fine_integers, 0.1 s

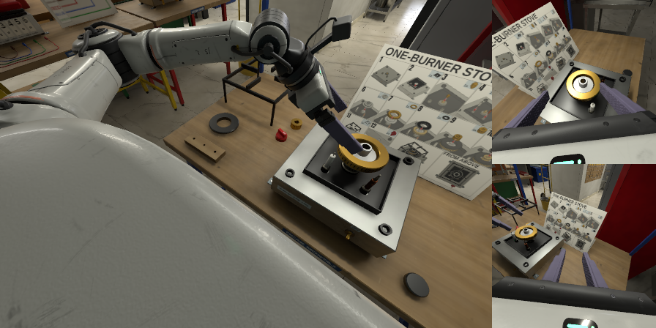R 457 -334 1113, 73 40 -56, 48 -88 -1, 42. L 524 70 1004, 42 -62 -66, -83 -56 0, 128. Base. Camera 127 46 1298, 46 37 -81, 63 -78 0
45699,-33384,111307,-25023,-6281,-13278,4213,52450,7013,100449,22601,-11978,10163,12800,0,0,0

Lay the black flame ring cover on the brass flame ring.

45690,-33396,111314,-25036,-6275,-13278,4213,51917,12533,100602,23648,-10482,10761,12800,8,-2,-1
